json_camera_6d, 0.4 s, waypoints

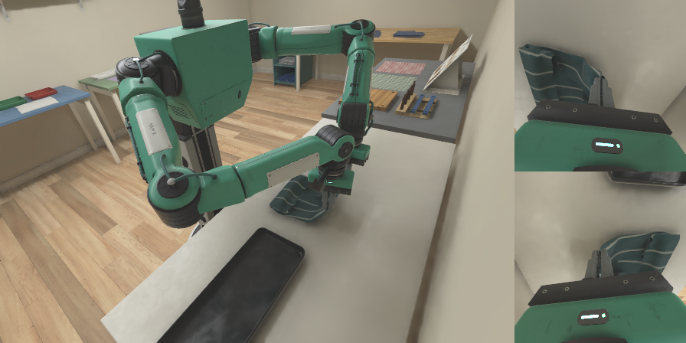R 203 98 715, 10 80 59, -92 -16 37, 5. L 283 16 806, 9 80 59, 80 29 -53, 2. Base. Camera 618, -10 -80 -60
{"right": {"position": [0.203, 0.098, 0.715], "rotation": [-0.389, 0.582, -0.714, -0.915, -0.157, 0.371], "gripper": 0.005}, "left": {"position": [0.283, 0.016, 0.806], "rotation": [0.597, -0.521, 0.610, 0.797, 0.295, -0.527], "gripper": 0.002}, "base": [0.000, 0.000, 0.000]}

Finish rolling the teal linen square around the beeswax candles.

{"right": {"position": [0.127, 0.027, 0.733], "rotation": [-0.388, 0.582, -0.715, -0.916, -0.161, 0.367], "gripper": 0.004}, "left": {"position": [0.207, -0.050, 0.820], "rotation": [0.597, -0.522, 0.609, 0.797, 0.298, -0.526], "gripper": 0.003}, "base": [0.000, 0.000, 0.000]}
